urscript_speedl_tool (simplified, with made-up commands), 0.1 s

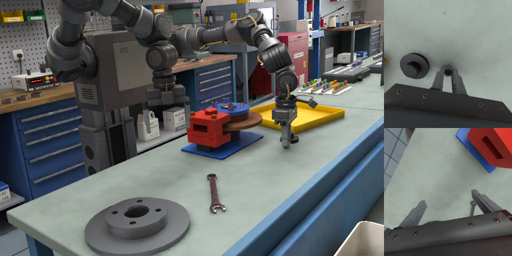R -95 319 1107, 0 100 0, 97 1 23, 110. L 289 435 1225, 0 100 0, -48 0 -87, 18. Base. Camera 459, -2 29 96, 100 7 0

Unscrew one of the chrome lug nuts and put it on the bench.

right: speedl(in_tool([0.000, 0.000, 0.000, 0.00, 0.00, 0.00]), a=5)
right: rq_move(0)
left: speedl(in_tool([-0.005, -0.004, 0.015, 0.00, 0.00, 0.00]), a=5)
left: rq_move(176)
set_base([0.000, 0.000, 0.00])
